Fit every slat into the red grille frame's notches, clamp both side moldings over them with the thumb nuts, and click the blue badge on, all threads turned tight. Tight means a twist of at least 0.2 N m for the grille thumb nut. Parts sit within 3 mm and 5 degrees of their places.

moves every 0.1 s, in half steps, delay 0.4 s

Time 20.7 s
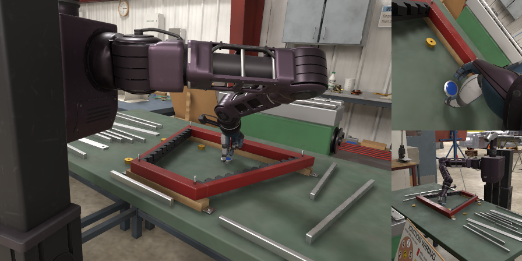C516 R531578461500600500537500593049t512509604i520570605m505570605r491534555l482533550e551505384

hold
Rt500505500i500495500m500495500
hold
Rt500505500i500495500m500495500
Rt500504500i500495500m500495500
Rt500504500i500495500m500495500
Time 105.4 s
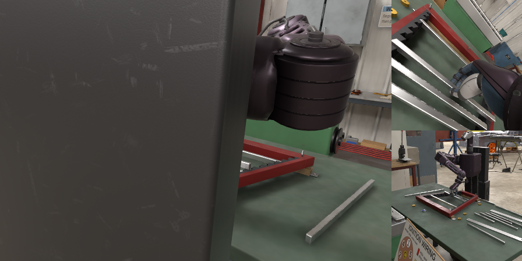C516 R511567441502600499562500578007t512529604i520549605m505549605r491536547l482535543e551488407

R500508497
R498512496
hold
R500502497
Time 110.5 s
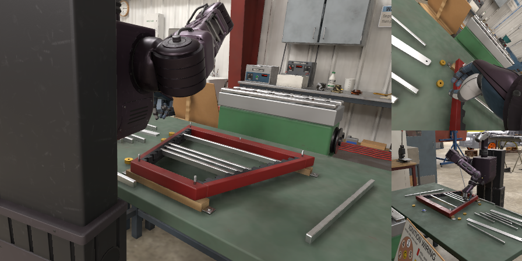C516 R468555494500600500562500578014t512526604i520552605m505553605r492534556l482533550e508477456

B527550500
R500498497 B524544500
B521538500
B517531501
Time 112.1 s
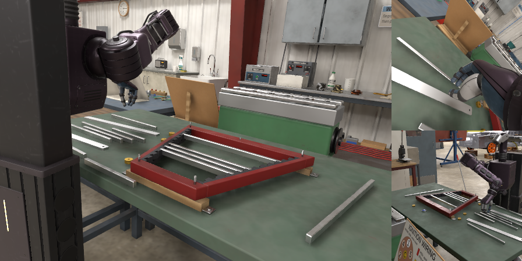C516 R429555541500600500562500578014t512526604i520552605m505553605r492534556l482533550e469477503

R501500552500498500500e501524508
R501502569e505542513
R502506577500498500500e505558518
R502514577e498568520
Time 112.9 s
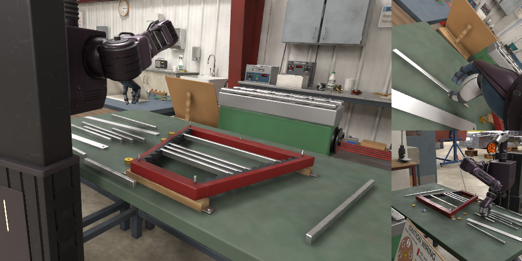C516 R430556557500600499561501579021t512522604i519556605m505556605r492534556l482533550e470485505

R500546500
R500536497
R497520498500500500500
hold
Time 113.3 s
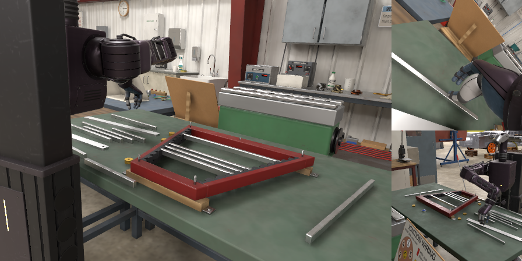C516 R430564564500600500560500580021t512522604i519556605m505556605r492534556l482533550e469498508

hold
hold
R500508497
R500518497e500522500
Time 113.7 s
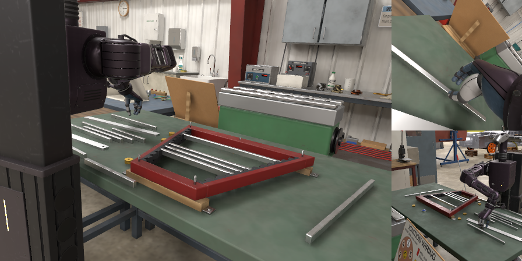C516 R430571564500600500560500580021t512522604i519556605m505556605r492534556l482533550e469505508

R498526499e501528498
R498528499e497530500
R498526499e498524499
R498522499e498526499
R498510499
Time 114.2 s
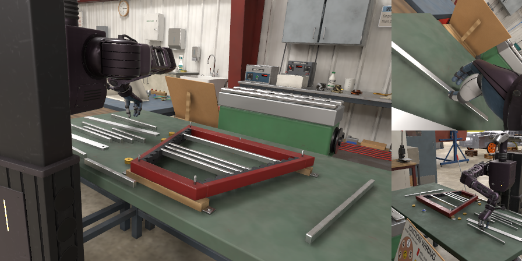C516 R430573564500600500560500580021t512522604i519556605m505556605r492534556l482533550e469507508

hold
R498500499
hold
hold
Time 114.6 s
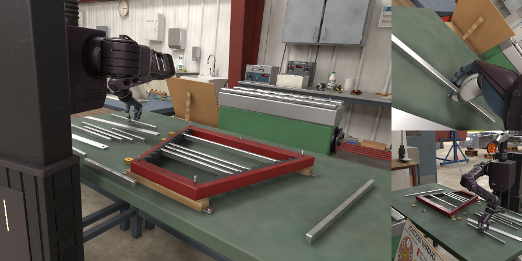C516 R430578564500600500560500580021t512522604i519556605m505556605r492534556l482533550e469512508

Rt501505500i500495500m500496500
hold
Ri500495500
Rt500504500i500495500m500496500
Rm500496501
Rt500503500i500500499
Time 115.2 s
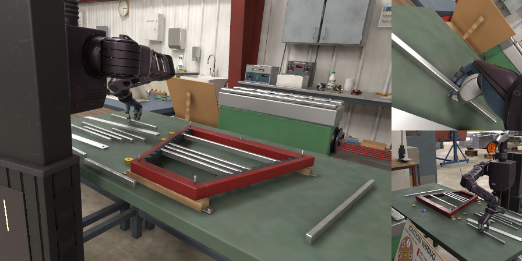C516 R430579564500600500560500580018t512524604i520554605m505555605r492534556l482533550e469513508

Rt500499500m500495500
Rt500505499i500496499m500498499r500500499l500500499
Rt501510497i499492499m500496497r500500497l500500498
Rt502516494i499490498m499494496
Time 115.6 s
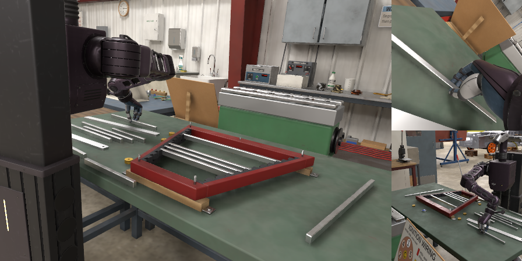C516 R430578564500600500560500580010t513528604i520550606m505551606r492534556l482533550e469513508

Ri499492497l501500498
R498496499t501515495i499491497r500500498l501500498
R498488499m500494497r500500498
R498476499r500500498l500500498e502476501
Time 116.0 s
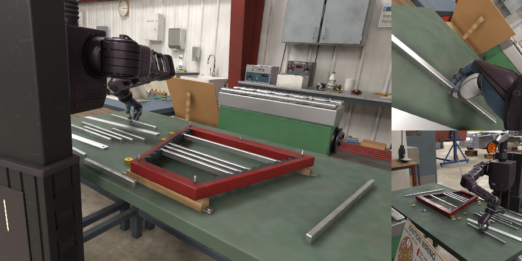C516 R430578564500600500560500580008t513528604i520549606m505549605r492534554l482533549e469513508

R500458497r500500498l500500498e499460504
R500436497
R500422497t503515495r500500498l500500498e504432498
R498414499e497424498
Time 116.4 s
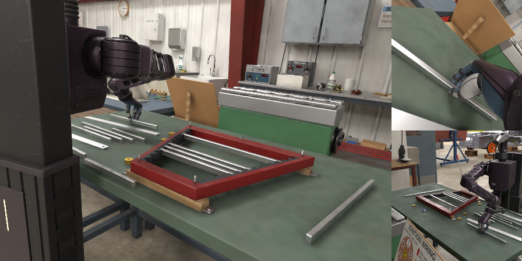C516 R430577564500600500560500580007t512529604i521548606m505549605r492534552l483533547e469513508

R498428499e492434497
R498446499r500501498l500501499e496454495
R498468499
hold
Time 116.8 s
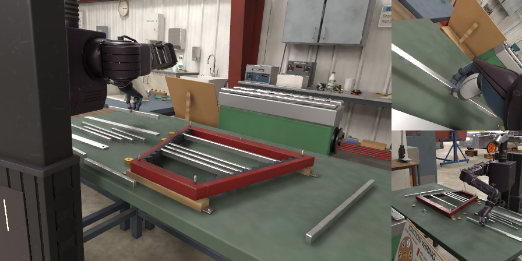C516 R430564564500600500560500580007t512529604i521548606m505549605r492534550l482533545e470503508

hold
hold
B499498499
B496492497
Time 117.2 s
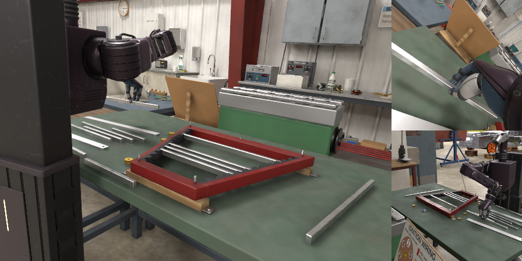C516 R430555564500600500560500580007t513529604i521548606m505549605r492534548l482534543e469492507

R500496497 B492483494
B488474490
B484466487
Ri497491497m500494498r500501499l500501499 B481459484
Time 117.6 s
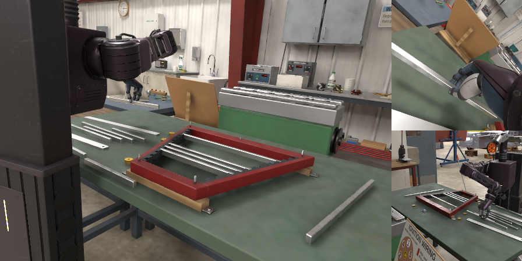C516 R430555564500600500561500580007t513529604i521548606m505549605r492535548l482534543e470492507

B477452481
B475447479
B473442477
B471438476
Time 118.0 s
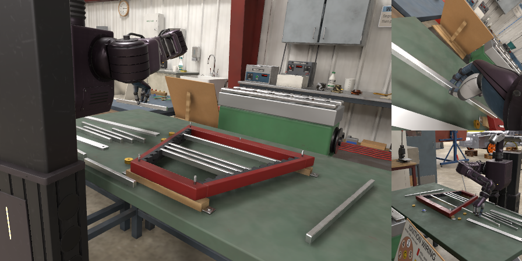C516 R443555554500600500563500578007t513529604i521548606m505549605r492535548l482534543e479492497

B469436475
B468435474
B469436475
B471438476
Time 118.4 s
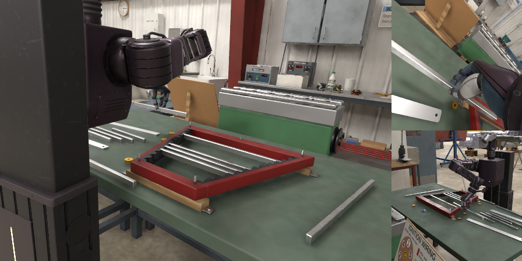C516 R468555533500600500568500574007t513529604i520548606m506549605r492535547l482535542e499492475

B472441477
B474446478
B476451481
B480457483
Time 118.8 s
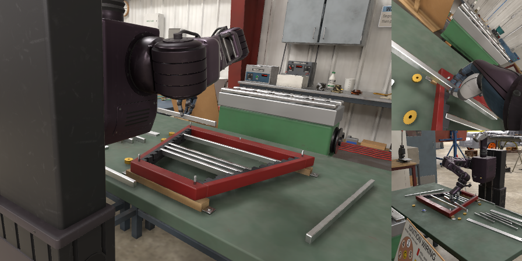C516 R496555505500600500573500568007t513529604i520548606m506549605r492535547l482535542e522492446

B483464486
B487471489
B491481493
B495490496
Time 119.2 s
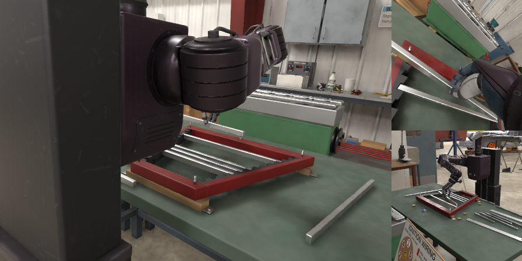C516 R517555481500600500577500564007t513529604i520548606m506549605r492535547l482535542e540492419

hold
hold
hold
hold
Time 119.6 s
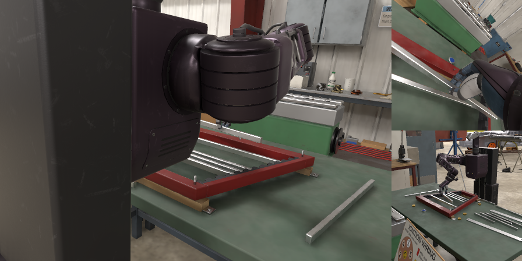C516 R526555469500600500579500562007t513529604i520548606m506549605r492535547l482535542e549492405

hold
hold
Rt504515495i498490496r499501500
hold
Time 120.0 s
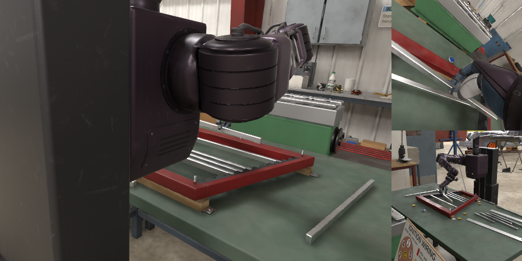C516 R526555469500600500579500561007t513529604i520548606m506549605r492535547l482535542e550492404

hold
R495498487500496500500
R489498473500490500500e509480491
R482496453500484500500e513458482
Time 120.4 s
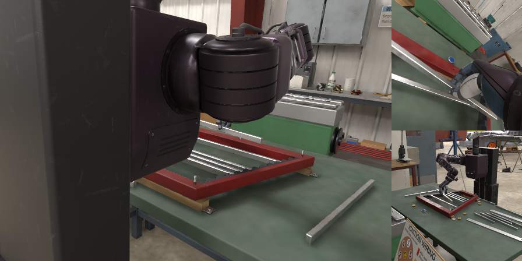C516 R526555469500600500579500561007t513529604i519548606m506549605r492536547l482535542e550492404

R477498435500478500500e509440477
R475500424500476500500t501515495m499496498e507434473
R475506424500476500500e507450476
R481518440498480499500e506480487
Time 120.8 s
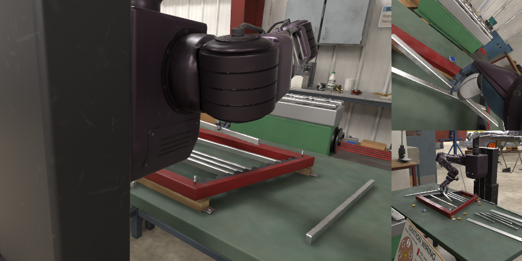C516 R525555466500600500576500565007t514529604i519548606m506548605r491536547l482535542e551491403

R485530458497486500500e507504497
R492534480
R495530494
R496518499
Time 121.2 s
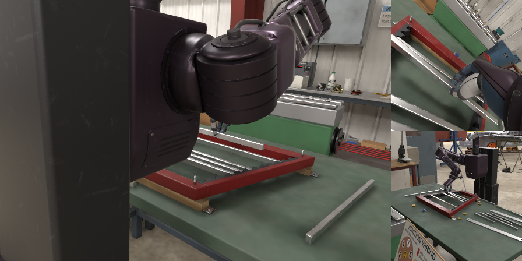C516 R520556451500600501564499577007t513529604i519548606m505549605r491536547l482535542e553479398

hold
R498498499
R498498499500498500500
hold
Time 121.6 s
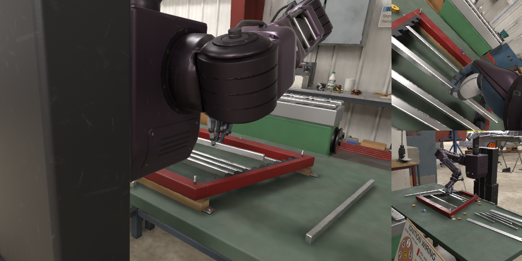C516 R519562447500600500561500579007t513529604i519548606m505549605r491536547l482535542e554481398

R498498499
R498502499
R498510499502500501500
R498516499503502502500
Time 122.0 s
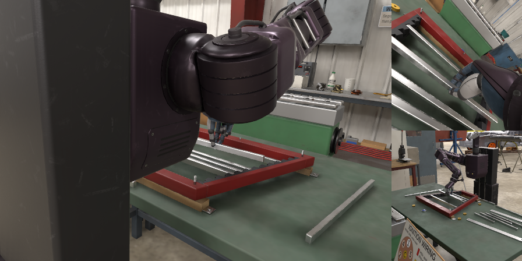C516 R519563448500600500560500580007t513529604i519548606m505549605r491536547l482535542e554482399

R498516499
R497512498
R493506495
R491502491
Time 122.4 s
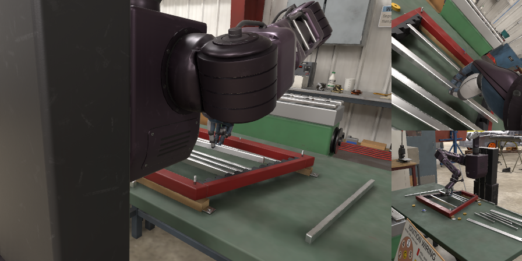C516 R519564448499600500560500580007t513529604i519548606m505549605r491536547l482535542e554483399

R491500491
R490498493
R488498499
R486498502
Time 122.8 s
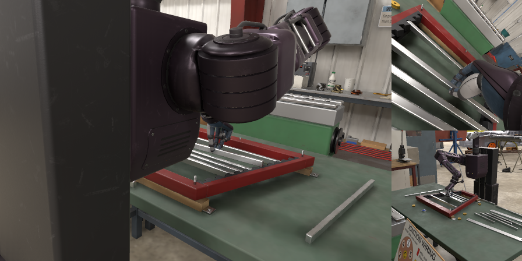C516 R519567447499600501561500579007t513529604i519548606m505549605r491536547l482535542e554485399

R488500504t501514495
R492500504
R498504506
R501504506500498500500
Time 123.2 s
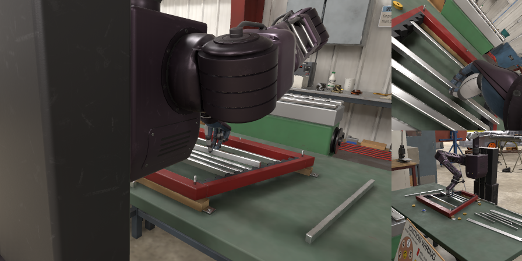C516 R517567446499600501561500579007t513529604i519548606m505549605r491536547l482535542e553486400

R501504506e497498500
R501504506
R500504503
R500506500
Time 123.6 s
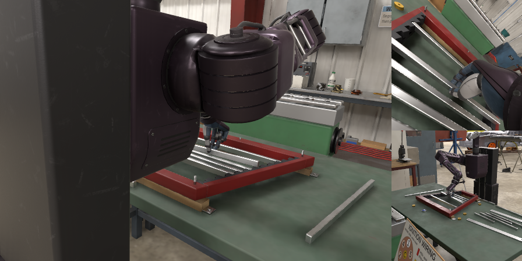C516 R516568447499600501561500579007t512529604i519548606m505549605r491536547l482535542e552486401

R500510497
R498510496
Ri499490496m500497499
hold
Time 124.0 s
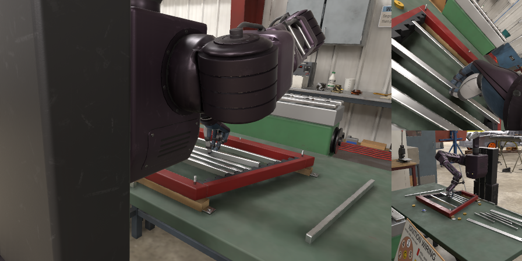C516 R517569448499600501560500580007t512528604i519548606m505549605r491536547l482535542e552487401

hold
R498500499t501507498i499495498m500498499
Rt499500500i499500500m500499500
Rt500498500i499502500m500502500
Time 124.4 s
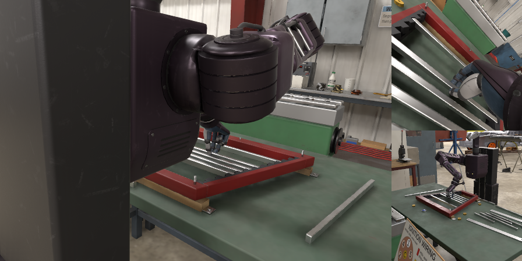C516 R517570448499600501560500580007t512529604i519548606m505549605r491536547l482535542e552488401

Rt500497500i500504500m500504500
Ri500503500
Rt500498500m500502500
Rt500499500i500502500r500499503l500499503
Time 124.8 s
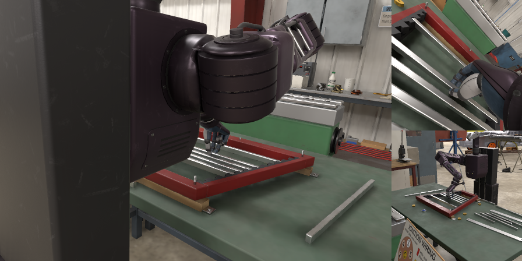C516 R517570448499600501560500580009t512527605i519549606m505549605r491536547l482535542e552488401

Rt500501500i501501500l500499502
Rt500501500r500498506l501498505
R498496499r500500503l500499502
R498488499r500500503l501498503
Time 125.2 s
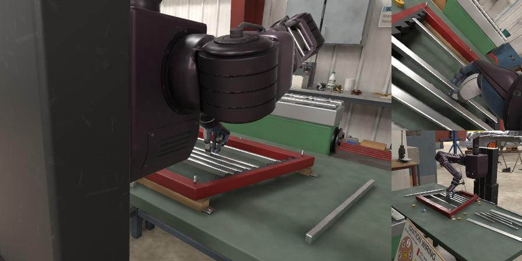C516 R517570447499600501560500580015t512525605i519552606m505553605r491536547l482535542e552488401

R498472499r500500502l501499502
R505452496498498499500l501499502
R514432490500492497500r500500502e517444468
R533432477500482497500l500500501e535440449
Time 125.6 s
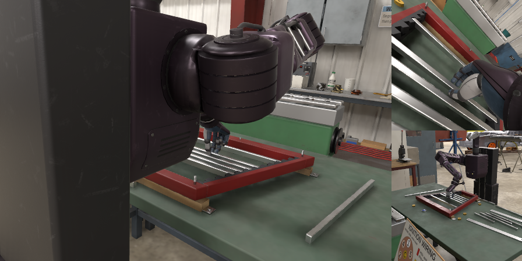C516 R517570447499600501560500580015t512526605i520553606m505553605r491535552l482533547e552488401

R556452461498470499500r500500501e575468423
R573476451498464499500e596500408
R582492450500462500500r500499501l500501501
R579498450500460500500
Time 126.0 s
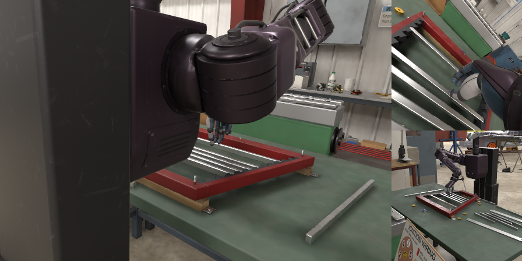C516 R519559446500600501557499582015t512526605i520553606m505553605r491534554l482532549e554481398

R579500450500460500500
R576500451500462500500e564524381
R576500451498462499500e557540376
R576500451498462499500e545546376
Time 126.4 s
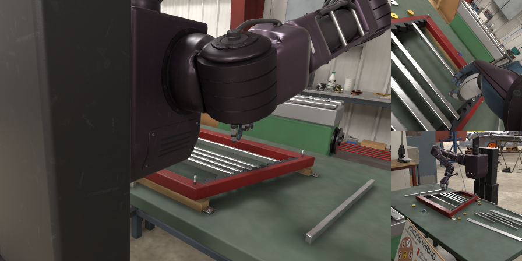C516 R535555437500600501535500594015t512526605i520553606m505553605r491534555l482533550e571478380

R578500452498460499500e532546381
R578498452500460500500e519546392
R578498452500460500500e509536406
R578500452500460500500
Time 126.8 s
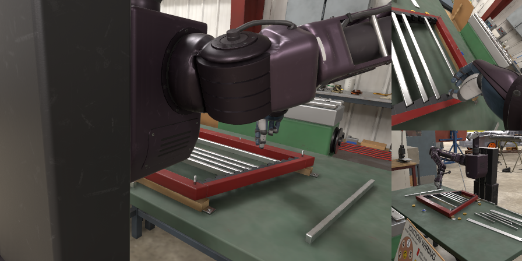C516 R551555426500600500508500600015t512526605i520553606m505553605r491534556l482533550e584483356

R578500452500458497500
R576500451500458497500
R576500451498460499500
R575502452498460499500
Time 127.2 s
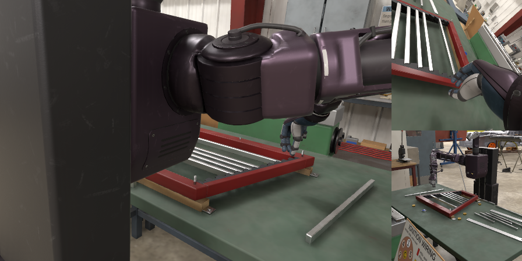C516 R567555416499600500480499598015t512526605i520553606m505553605r491534556l482533550e589492334

R575506452498460499500
R566514458500464500500
R553526466500472500500
R535540478500480497500e502510511
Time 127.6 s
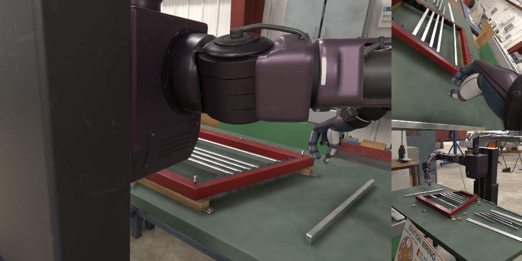C516 R584555406500600500454500589014t512526605i520553606m505553605r491534556l482533550e589498323

R518554488500490497500e504514515
R507556497e502512514
R500548500500498500500e503518509
R497532500e500512507
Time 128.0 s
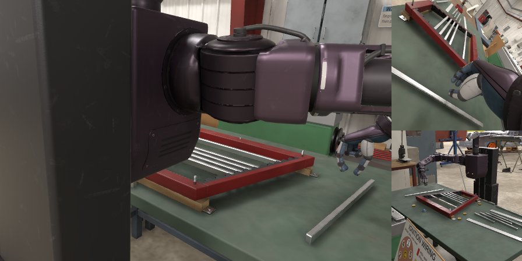C516 R597559398499600501435499576014t512526605i520553606m505553605r491534556l482533550e589502322

R498516499
hold
hold
hold
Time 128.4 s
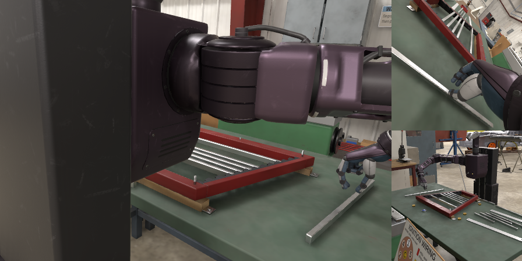C516 R598570397500600500432499574014t512526605i520553606m505553605r491534556l482533550e589504325

hold
R497498500
R496498502
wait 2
R497498500
hold
